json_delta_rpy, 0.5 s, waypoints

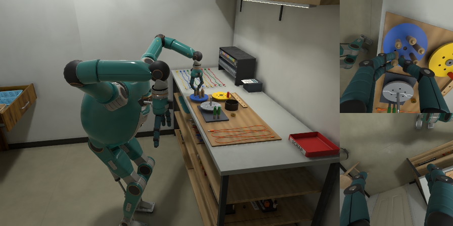R 367 -485 296, 0 0 -100, 0 100 0, 126, tips 0 -75 146, 12 74 147, -12 74 147. L 372 470 107, 0 -1 -100, 85 53 0, 5, tips 0 11 145, 12 -10 146, -12 -12 146. Base. Camera 592 -1274 785, -21 87 -45, 97 22 -2

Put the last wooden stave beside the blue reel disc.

{"right": {"position": {"x": 0.2, "y": 0.2, "z": 0.0}}, "left": {"position": {"x": -0.3, "y": 1.2, "z": -21.3}, "rotation": {"roll": -1.3, "pitch": 0.6, "yaw": 0.0}, "grip": 0.00, "thumb": {"thumb_x": 0.0, "thumb_y": -9.5, "thumb_z": -4.4}, "index": {"index_x": 0.0, "index_y": 6.1, "index_z": -2.6}, "middle": {"middle_x": 0.0, "middle_y": 8.1, "middle_z": -3.0}}, "base": {"forward": 0.0, "left": 0.2, "turn_left": 0.0}}
